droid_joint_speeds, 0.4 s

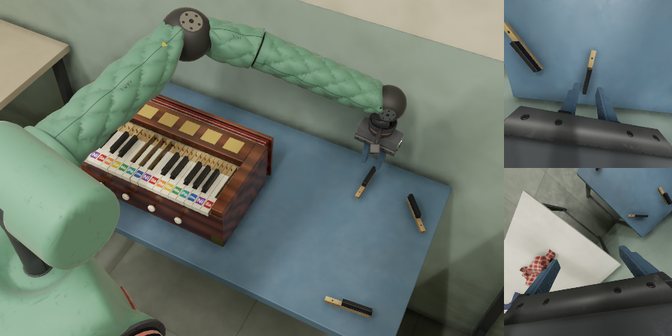R joints 120 57 -105 88 -75 100 -129, 810 -464 436, 0 0 -100, 35 94 0, 110. L joints 100 14 -117 72 107 -70 66, 919 -24 96, -1 1 -100, -23 97 1, 30. Torso joints 571. Camera -18 -520 1243, 46 46 -76, 72 -69 1

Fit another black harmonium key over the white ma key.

[0.00, 0.00, 0.00, 0.00, 0.00, 0.00, 0.00, 0.00, -0.09, -0.03, -0.05, -0.05, -0.03, 0.09, 0.00, 0.73, 0.002]
